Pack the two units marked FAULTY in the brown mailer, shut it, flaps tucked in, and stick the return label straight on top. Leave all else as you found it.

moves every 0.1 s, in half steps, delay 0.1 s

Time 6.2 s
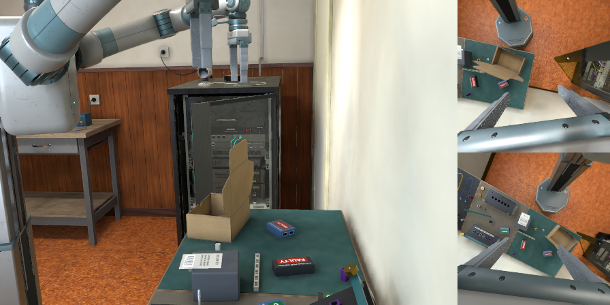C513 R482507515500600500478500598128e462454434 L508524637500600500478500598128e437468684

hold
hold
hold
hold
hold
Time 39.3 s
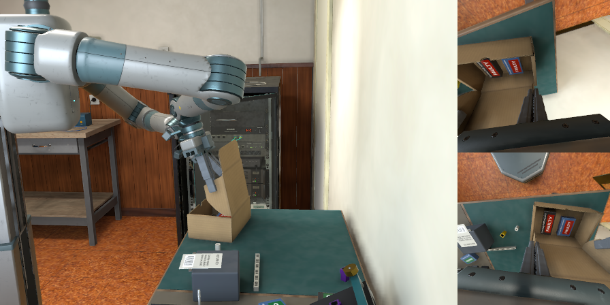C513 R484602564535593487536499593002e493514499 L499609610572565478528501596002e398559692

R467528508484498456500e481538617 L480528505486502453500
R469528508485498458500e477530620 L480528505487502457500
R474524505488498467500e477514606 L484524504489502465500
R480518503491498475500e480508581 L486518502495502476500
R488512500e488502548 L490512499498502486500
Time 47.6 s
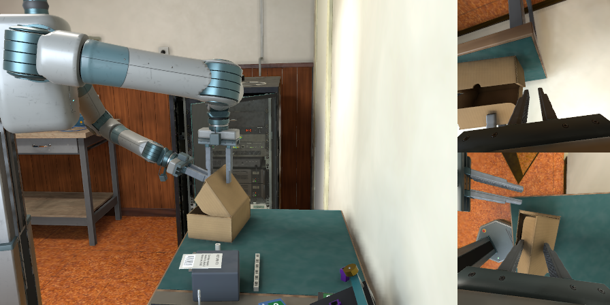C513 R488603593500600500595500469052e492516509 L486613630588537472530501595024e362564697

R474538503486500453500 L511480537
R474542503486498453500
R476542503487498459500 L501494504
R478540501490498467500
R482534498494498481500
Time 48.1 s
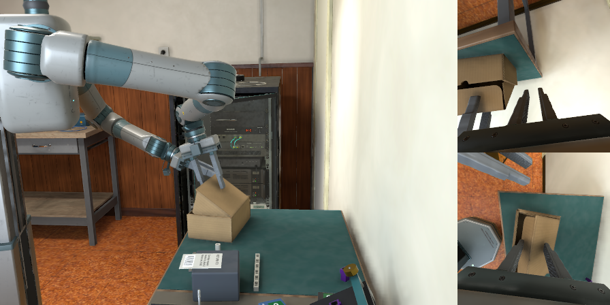C513 R484612595533594490589466471053e488518526 L488610637588537472530501595024e362558701

R484526498497496492500
R487516496
R491508495498498502500
hold
hold
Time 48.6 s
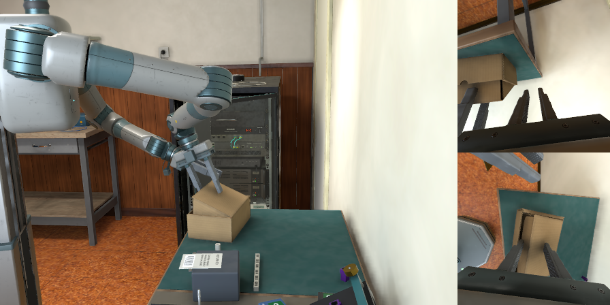C513 R482615595537592489588462472054e487520529 L488610637588537472530501595024e362558701

R495502495
hold
R495502495501500504512
R493504495501500508500
R490506497504500516500
R488504500507500523500
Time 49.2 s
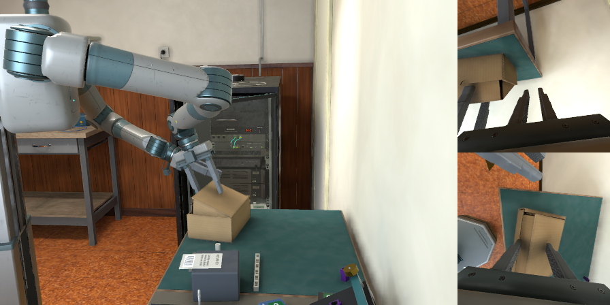C513 R481616595533594490590465472066e487521528 L488610637588537472530501595024e362558701

R486508502510500531500
R482514502511500535500
R482520502511500535500
R484524502510500531500
R486526502507500523500
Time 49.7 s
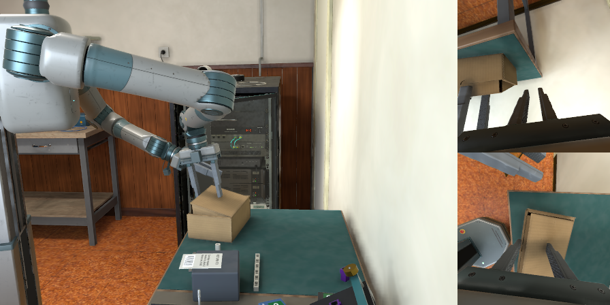C513 R479618595513599496594486470066e488524520 L488610637588537472530501595024e362558701

R490526499
R492522499503500508500
R492520499
hold
hold
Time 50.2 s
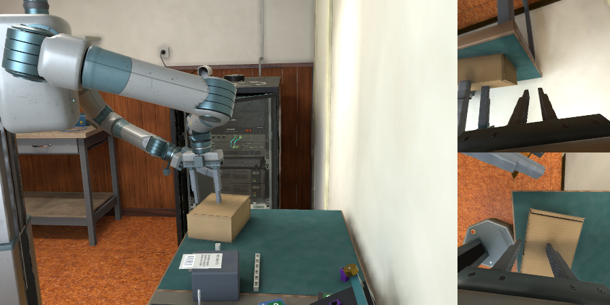C513 R479622596508600498595492470066e488527518 L488610637588537472530501595024e362558701

hold
R496496499 L498486498
R496484499 L498470498
R496460499 L498444498
R498434496 L498426496
R498412496 L498424498
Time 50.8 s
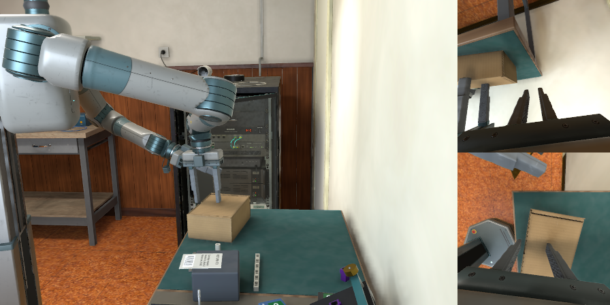C513 R478620596507600498595493470066e488526518 L488606637588537472530502595024e362556703

R498404496e516438496 L499436496
R498414498 L498458498
R498434498
R498460498 L498490498
hold
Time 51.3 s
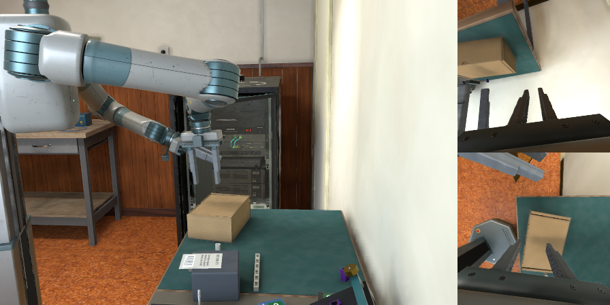C513 R478604596507600499595493470066e491515516 L488595637588537472530501595024e364549707

R499492496
L499498496
hold
hold
B498502497
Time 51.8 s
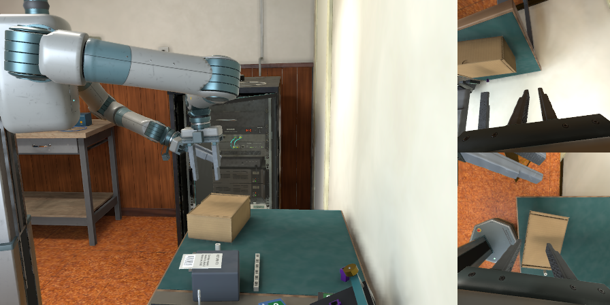C513 R478601596507600498595493470066e491514516 L488595637588537472530501595024e364549707

B491506490
B480513479
B470520469
B462527459
B455532452
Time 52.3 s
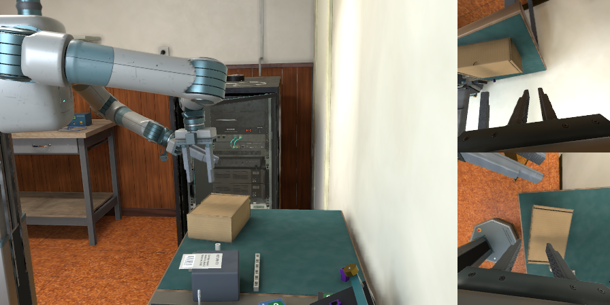C513 R471602591506600498593493463066e481514512 L484595631586538466537501593024e364549710

B450535446
B447537442
B446539440
B447538442
B451536446
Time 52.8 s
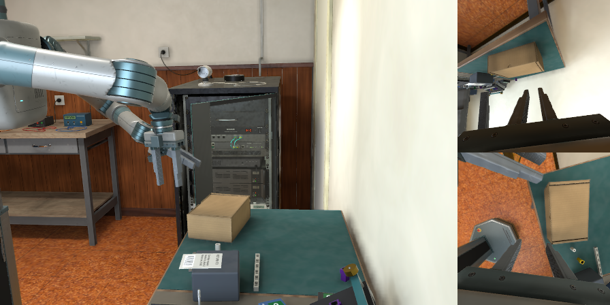C513 R446601581506600496583493445066e441514502 L467595618577537449555501584024e367549719

B456532451
B462527458
B470520467
B480513478
B490506489
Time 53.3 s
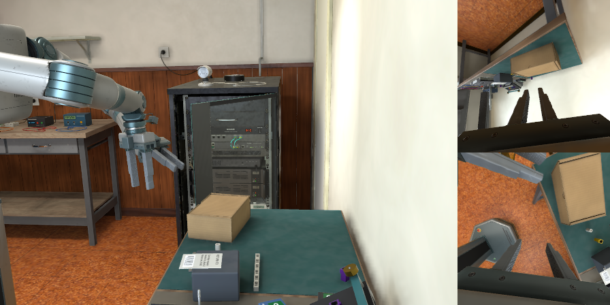C513 R426601578506600495573493432066e404514500 L452595611568537437568501574024e371549727

hold
hold
hold
hold
hold
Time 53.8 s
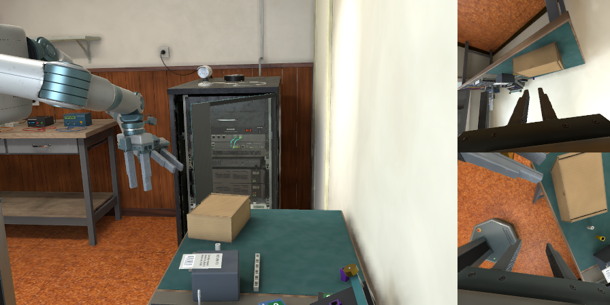C513 R426602577505600496573493432066e403514500 L453595610568538437568501573024e371549727

R494498501 L494498501
R498510496e500514500 L498510498e504514498
R499528496e500530500 L499526496e504530498
R499548496e500550502 L499546496e504548498
R500562498e500562502 L500560498e501560496
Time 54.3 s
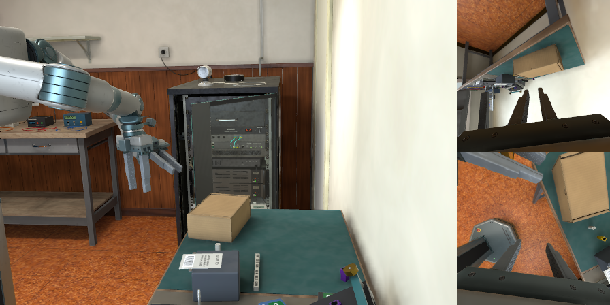C513 R426605577505600495573493432066e403517500 L452599610568537436568501573024e371553727

R498568498e499568504 L498568498e499566496
R496564501e500564502 L498564498e499564496
R496558499e500560502 L498558498e502560498
R498552498e500556502 L498552498e502556500
R498544498e500550500 L498544498e504550501
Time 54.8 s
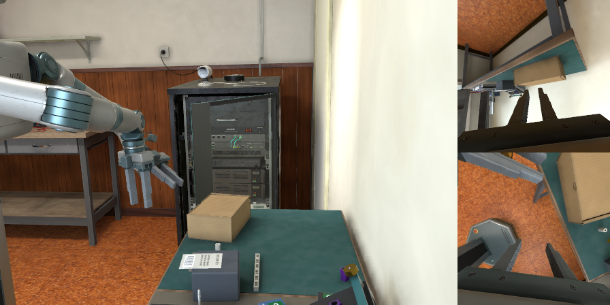C513 R426618577505600495573493432066e403530500 L452612610568537436568502573024e371565727

R498528498e502536500 Le506534503
R498512498 L498512500
hold
hold
hold
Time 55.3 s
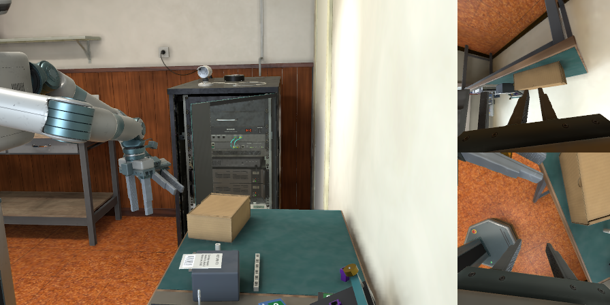C513 R426622577506600495573493432066e403534500 L452615610568537436568501573024e371569727

R502498486499498496500 L508498497502498504490
R510496468497494492500 L522496497505496509500
R522492439494488487500 L548492498510494517500e560470484
R533488413492482481493 L568488499515492524500e582458475
R542486388489478473500 L587486501520490532500e596456464
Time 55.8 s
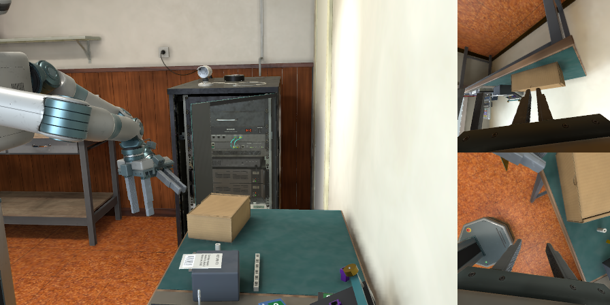C513 R429621570512599493576487436059e402532494 L459615610566545440566503575014e378566725

R547484375488474471500 L595484500523488537500e605454452
R548482369488472469500 L599482500525488539500e610450442
R550480369488472469500 L598482498525486539500e612446431
R550480369486472468500 L599482500525486539500e611444423
R550480369486472468500 L599482500523486541500e608448414
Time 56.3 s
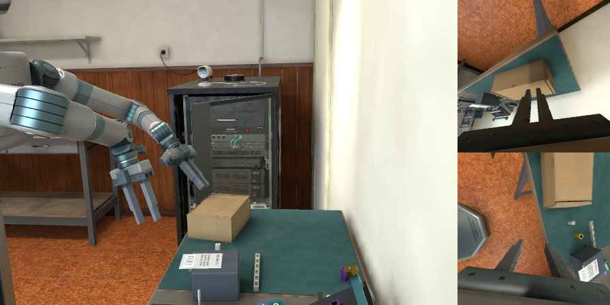C513 R439618544534593489581465453059e394525475 L479612610557569455557506582014e399556714

R550480369486472468500 L599480502523486541500
R550480369486472468500 L597478500523486541500
R550478371488472467500 L595478500523486539500
R550480371488472467500e422492409 L591478499523486537500
R550482371486472468500e421494415 L577480500520488532500
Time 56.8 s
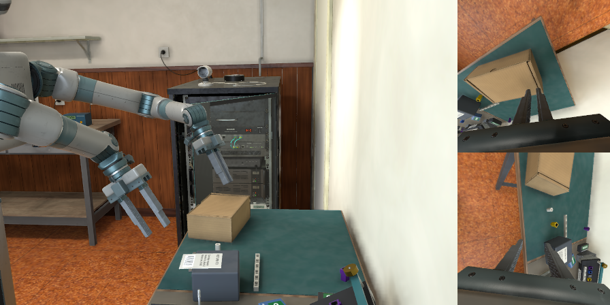C513 R450614518556582490578444473059e380522455 L500609611538588473547507588014e418547693

R551482375486472468500e419498422 L561482500517490524500
R552486385486472468500e423510431 L538488501512494517500
R552490399488474469500e426528441 L520492501
R543496424491480475500e436544454
R532500448494486481500e443560465
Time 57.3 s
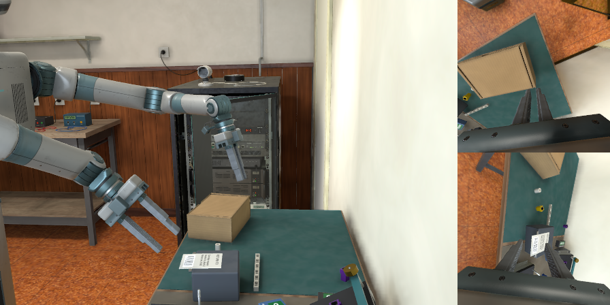C513 R460612496573568495568427493059e364524441 L509607610527594481543505590014e426542680

R519500471495492489500e463552480
R508498485497496494500
hold
hold
hold
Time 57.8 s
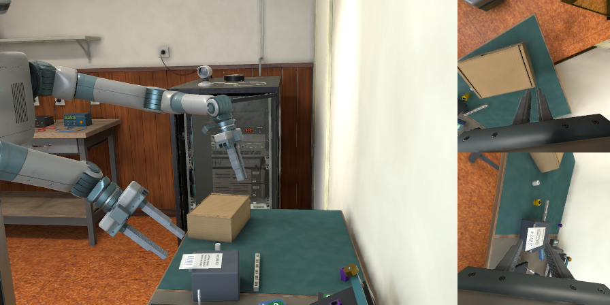C513 R463612492576565497564424497059e359530438 L509607610528594482543505590014e426542680

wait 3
R498498502
L498496502
hold
R498498502
hold
L498498500
hold
R502500502
R506506501
R514514502e509524511
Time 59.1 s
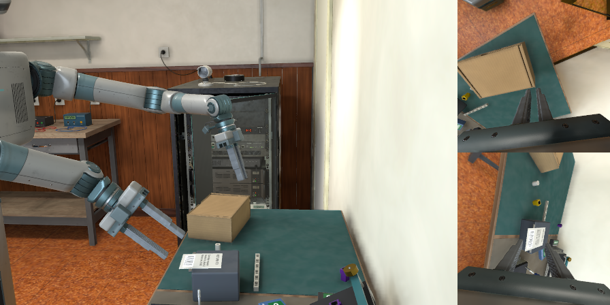C513 R463613492576564497564424497059e359531439 L509607610528594482543505590014e426542680

R524522501e512534515
R531528502500498498500e517540520
R534528502e521532522
R529524502e519526520
R520516499e516518516
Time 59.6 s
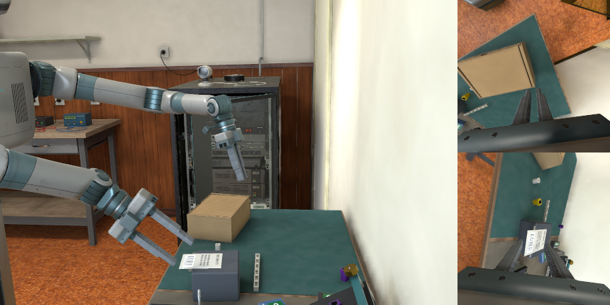C513 R469618492577564497564423497059e362537442 L509607610528594482543505590014e426542680

R512508500e509514511
hold
hold
hold
hold
R498498500500500500460
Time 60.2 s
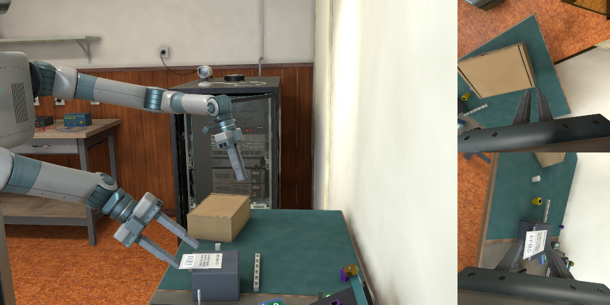C513 R471619492577564497564423497059e362538443 L509607610528594482543505590014e426542680

R498498500500500500460
R498498500500500500460
R506492499500500498476
hold
hold
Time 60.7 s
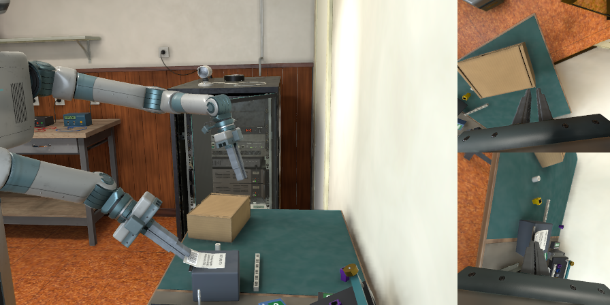C513 R471618492577564497564423497000e362538442 L509607610528594482543505590014e426542679

hold
hold
R498498500 L496498497502498504500
R498490500498500502500 L491500491505496509500
R500476500 L483500480510494519500
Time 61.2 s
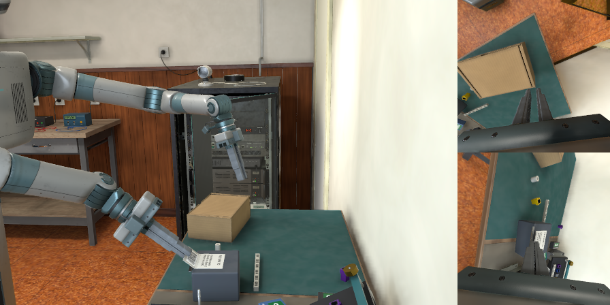C513 R471619492577563497563423497000e362538442 L509607610527595482542505590014e426541678

R500458500 L476500471515490526500
R500440502 L471498461520488532500
R501428506 L469498462520488534500
R501426522500502500500e519456506 L474498467518490530500
R504428544500506498500e533464518 L479496476513492523500
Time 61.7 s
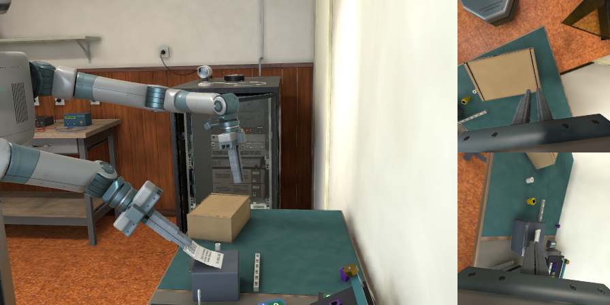C513 R471609492577564497564423497000e362531441 L504607604509599494535502594014e432538660

R508442578500508498500e558480543
R514458607498510498500e577500565
R516476627498512496500e589516583 L496498502
R517488637498512496500e593524595
R516498639499512496500e592532607
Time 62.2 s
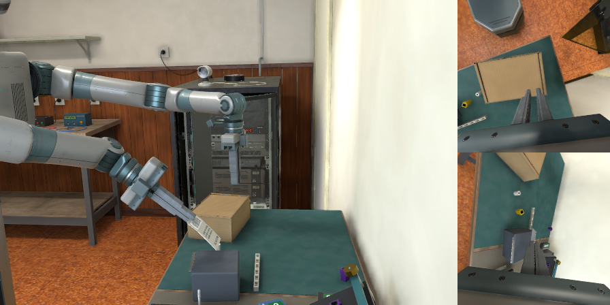C513 R474600507577563493563422494000e372529449 L502607602502600499533501595014e433537654

R518500641499512496500e589532616
R516500641499512496500e584532622
R516502641499512496500e579532631
R516502641499512496500e572532636
R516502641499512496500e564530641
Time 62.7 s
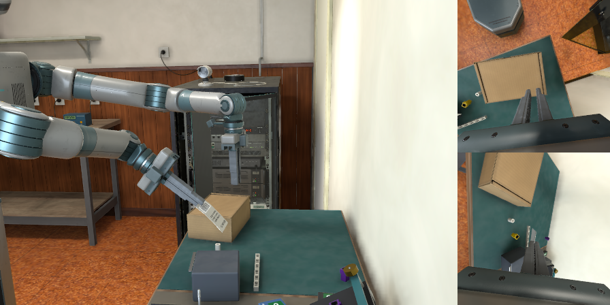C513 R478601535578561486560421490000e390535471 L503607602502600499533501595014e433537654

R516502641499512496500e555530644
R514504641499512496500e552512653
R514502641499510496500e549490661
R516500639499510494500e544470668
R515500633499510496500e531476665
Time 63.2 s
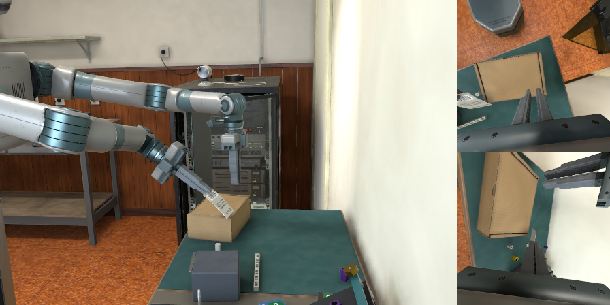C513 R482602563578559479558420485000e402539500 L503607602502600499533501595014e433537654

R514500623499510496500
R509498600500508498500
R505498572500506498500
R501498540 L496496497502500500500
hold
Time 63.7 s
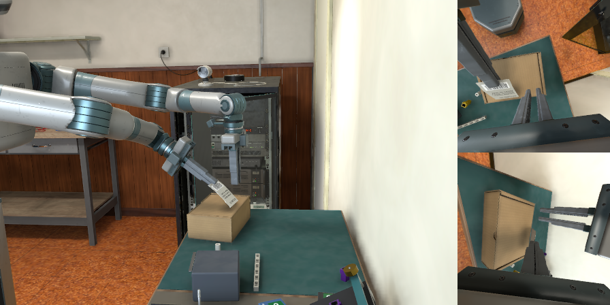C513 R486602588577557473555418482000e406537530 L503607602502600499533501595014e433537654

hold
hold
hold
hold
hold
hold
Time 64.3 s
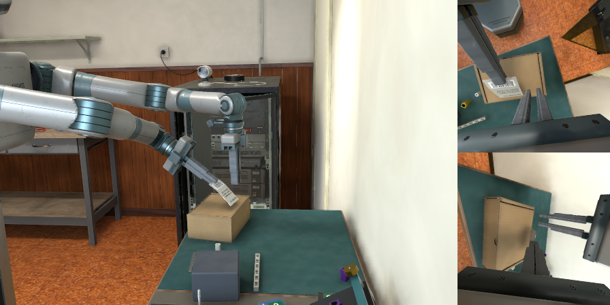C513 R486602589577557473554418482000e406537531 L503607602502600499533500595014e433537654

R498496496 L496498497
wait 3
L496496499
hold
hold
R496504499 L492502487
R492512499502498500500 L488510471
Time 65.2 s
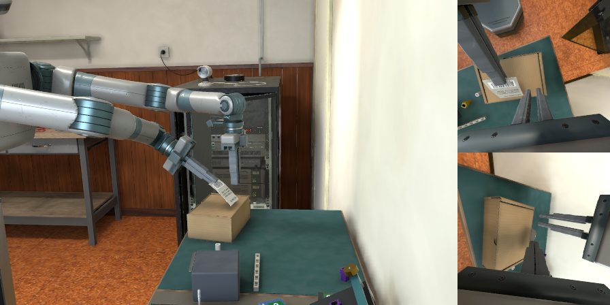C513 R486602589577557473554418482000e406537531 L502607601502600499533500595014e433537653

R486526502 L479524444
R482536502502496500500 L474536425
R478546505500494500500 L472540419e496520438
R478548505500492500500 L475540427e496516440
R479546507 L480534450
